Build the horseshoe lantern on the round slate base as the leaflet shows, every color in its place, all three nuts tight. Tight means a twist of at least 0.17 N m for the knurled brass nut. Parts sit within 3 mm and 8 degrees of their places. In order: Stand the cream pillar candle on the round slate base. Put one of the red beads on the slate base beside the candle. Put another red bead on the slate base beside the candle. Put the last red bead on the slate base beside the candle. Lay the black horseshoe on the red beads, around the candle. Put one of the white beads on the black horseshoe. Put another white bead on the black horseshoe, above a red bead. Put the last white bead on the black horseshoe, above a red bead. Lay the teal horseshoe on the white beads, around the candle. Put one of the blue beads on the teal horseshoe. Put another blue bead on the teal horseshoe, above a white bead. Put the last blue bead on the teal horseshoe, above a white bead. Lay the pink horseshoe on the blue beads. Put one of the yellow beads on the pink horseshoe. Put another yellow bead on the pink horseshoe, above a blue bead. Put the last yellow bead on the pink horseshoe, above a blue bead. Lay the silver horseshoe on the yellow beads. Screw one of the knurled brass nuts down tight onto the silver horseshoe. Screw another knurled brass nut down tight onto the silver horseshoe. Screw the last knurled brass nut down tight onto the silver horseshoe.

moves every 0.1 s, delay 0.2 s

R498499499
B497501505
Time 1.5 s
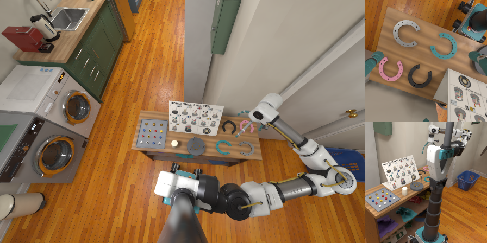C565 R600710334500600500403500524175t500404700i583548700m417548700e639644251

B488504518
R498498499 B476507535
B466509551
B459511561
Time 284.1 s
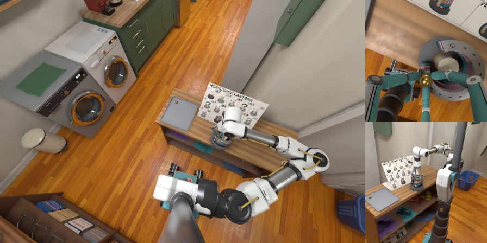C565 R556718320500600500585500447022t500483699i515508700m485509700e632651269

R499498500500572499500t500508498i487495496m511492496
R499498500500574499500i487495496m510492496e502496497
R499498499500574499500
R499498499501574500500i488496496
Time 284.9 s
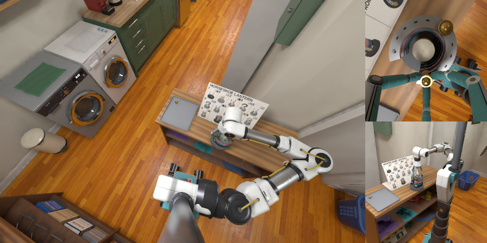C565 R556718319500600500439500420020t500485699i514508699m486509700e632648269

R499499499500574500500i488495496e502497496
R499498499500574500500
R499498499500574500500
R499498499500575500500e501495496
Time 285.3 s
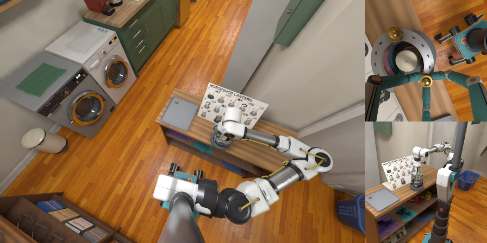C565 R556718319500600500400500498019t500485699i514508699m486509700e632647269

R499499499500575500500
R499499499500574500500
R499499499500574500500
R499498499500574500500e501495496
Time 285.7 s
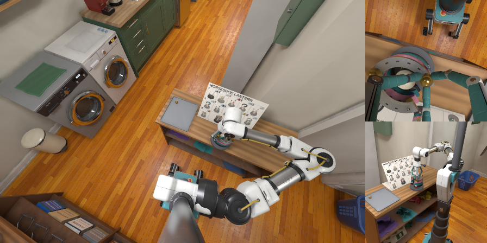C565 R556718319500600500436500577019t500485699i514508699m486509700e632646269

R499498499500575500500i488496496m510492496
R499499499500574500500
R498499499500574500500
R498499499500574500500
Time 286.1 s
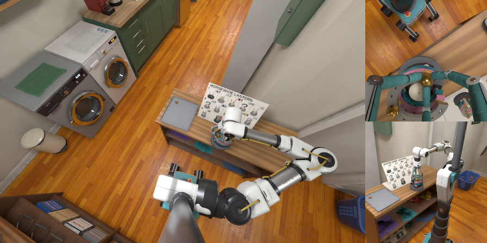C565 R556717319500600500521500598019t500485699i514508699m486509699e632644268

R498498499500575500500e501496497
R499498499500575500500
R499498499500570500500
R498499499500549500500
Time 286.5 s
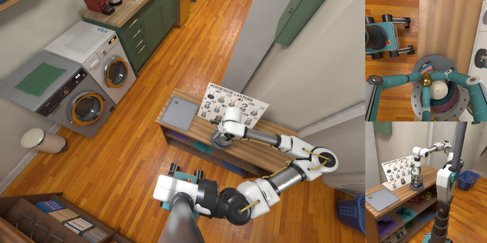C565 R556718319500600500589500545019t500485699i514508699m486509699e632643268

R498499499500525500500i487496496
Rt500504499i490498497m507494497
hold
hold
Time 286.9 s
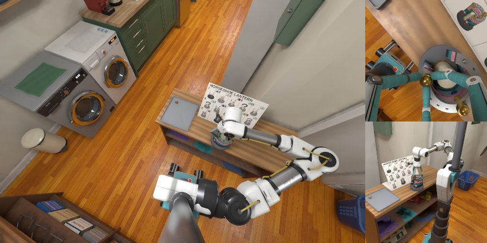C565 R556718319500600500600500492019t500485699i514509699m486509699e631643268

R498498499500496499500t500503499i493498498m506495498
R498498498500491499500t500501500i498499500m502498500e501499498
R498498498500481500500t500499500i501500500m500501500
R499498498500470500500t500499500i501501500m499501500
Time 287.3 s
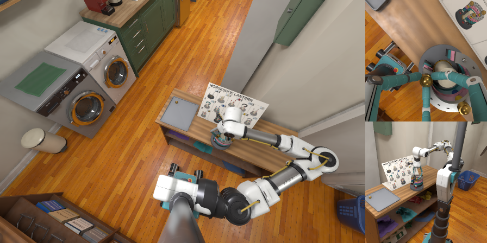C565 R556718319500600500600500494020t500484699i514509699m485509700e631643269

R499499499500455500500t500498500i501501500m498501500e502501496
R499499499500442500500t500498500i501501500m497501500
R499499499500433500500t500497500i502501500m497502500
R499498499500430500500
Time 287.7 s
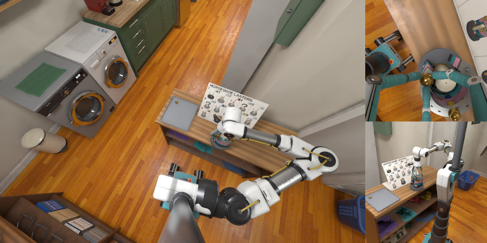C565 R556718319500600500594500534024t500482699i516510700m484510700e631642269

R499499499500430500500t500498500i502500499e502505497
R499499499500430500500
R499499499500430500500t500499500i501500500
R499499499500429500500e502505497
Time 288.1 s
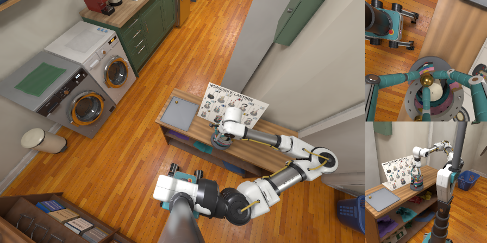C565 R556718319500600500538500593030t500479699i518511699m481512700e632644269

R500499500500429500500
R500499500500430499500m500499500
R499499500500430499500
R499499500500430500500e501503498
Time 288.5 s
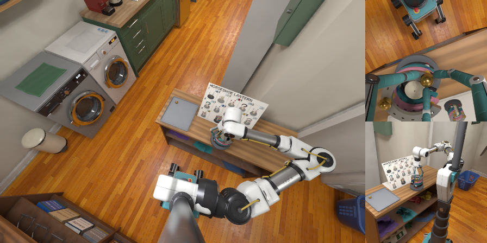C565 R556719320500600500455500589031t500478699i519511700m481512700e632647269

R499499500500429500500
R499499500500429500500
R498498500500429500500e500503499
R498499500500430500500
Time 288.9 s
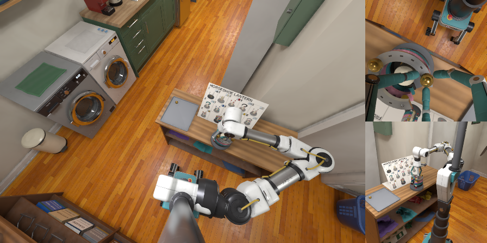C565 R556718319500600500403500525031t500478699i519511700m481511700e632647269

R498499500500430500500
R499499499500430500500e503503496
R499499499500429499500
R498498499501429500500
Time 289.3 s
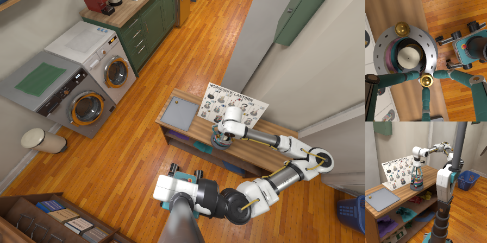C565 R556718319500600500417500444031t500478699i519511700m481511700e632648269

R497499499500429500500
R498499499500430500500e503503496
R498499500500430500500
R498499500500430500500
